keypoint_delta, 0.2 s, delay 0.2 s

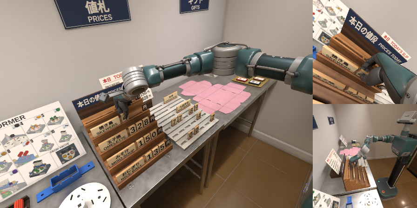R -174 359 499, -6 100 7, -64 -9 76, 6, tips 15 35 124, 24 57 125, 7 57 125, -10 42 56, -22 42 51. Base. Camera 519, -5 54 84, 100 9 0

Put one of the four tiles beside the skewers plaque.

R500500500504501495496500505t500497500i500504500m500504500r500500502l501499501 B500500500
